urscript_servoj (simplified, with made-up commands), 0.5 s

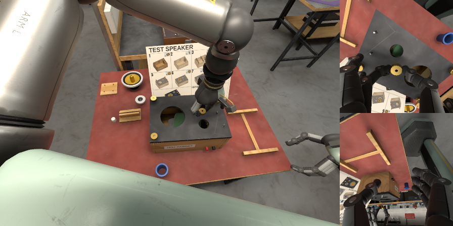R joints 112 92 -119 113 -73 30 -73, 363 -371 963, -6 57 -82, -99 -11 0, 70, tips 0 -45 145, 23 44 147, 0 43 147, -23 43 147. L joints 112 5 -107 104 -71 18 144, 441 -36 1009, 0 1 -100, -70 71 0, 20, tips 0 20 144, 23 -79 144, 0 -18 146, -23 -79 145. Torso joints 760. Base. Camera 122 13 1472, 52 12 -85, 23 -97 0
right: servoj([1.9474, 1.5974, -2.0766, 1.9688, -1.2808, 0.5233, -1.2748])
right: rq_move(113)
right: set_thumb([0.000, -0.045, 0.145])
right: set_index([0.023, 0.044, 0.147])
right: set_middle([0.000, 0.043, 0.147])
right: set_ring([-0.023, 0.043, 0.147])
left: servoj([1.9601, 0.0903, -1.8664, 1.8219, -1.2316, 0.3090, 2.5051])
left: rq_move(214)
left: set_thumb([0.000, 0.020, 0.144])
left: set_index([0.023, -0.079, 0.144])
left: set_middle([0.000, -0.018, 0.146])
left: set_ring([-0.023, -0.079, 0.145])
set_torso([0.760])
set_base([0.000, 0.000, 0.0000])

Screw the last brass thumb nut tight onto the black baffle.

right: servoj([1.9463, 1.5968, -2.0777, 1.9713, -1.2770, 0.5215, -1.2714])
right: rq_move(112)
right: set_index([0.023, 0.043, 0.147])
right: set_ring([-0.023, 0.044, 0.147])
left: servoj([1.8852, -0.1555, -1.8270, 1.5757, -1.2629, 0.3042, 2.8385])
left: rq_move(243)
left: set_thumb([0.000, 0.001, 0.137])
left: set_index([0.023, -0.078, 0.145])
left: set_middle([0.000, 0.010, 0.132])
set_torso([0.761])
set_base([0.000, 0.000, -0.0002])
